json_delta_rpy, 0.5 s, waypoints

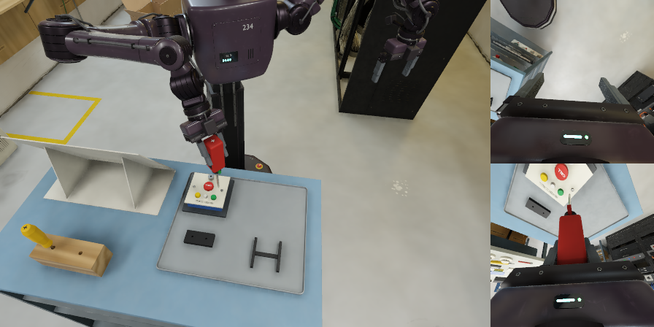R 490 -170 239, 46 17 -87, -36 93 -1, 42. L 366 465 292, 0 0 -100, 0 100 0, 110. Base. Camera 992 -242 822, -60 19 -78, 30 95 -1

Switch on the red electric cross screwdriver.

{"right": {"position": {"x": -2.3, "y": 8.6, "z": -6.2}, "rotation": {"roll": 0.4, "pitch": -0.1, "yaw": 0.6}, "grip": 0.29}, "left": {"position": {"x": -0.3, "y": -0.8, "z": 0.5}, "rotation": {"roll": 0.0, "pitch": -0.1, "yaw": 0.0}}, "base": {"forward": 0.2, "left": -0.1, "turn_left": 0.0}}
